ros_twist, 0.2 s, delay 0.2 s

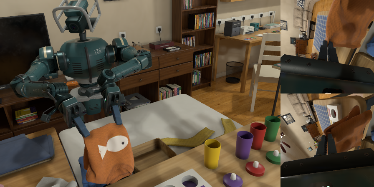R 764 -90 1055, 81 33 -49, -49 -9 -87, 6. L 740 28 1057, 87 -1 -49, -49 -9 -87, 5. Base. Camera 1440 -95 1496, -87 26 -42, 31 95 -6

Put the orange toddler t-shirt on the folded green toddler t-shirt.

right_twist: {linear: {x: 0.032, y: 0.006, z: -0.030}, angular: {x: 0.01, y: -0.06, z: -0.02}}
right_gripper: {position: 0.004}
left_twist: {linear: {x: 0.040, y: 0.005, z: -0.027}, angular: {x: 0.00, y: -0.10, z: -0.01}}
left_gripper: {position: 0.000}
cmd_vel: {linear: {x: 0.000, y: 0.000}, angular: {z: 0.00}}
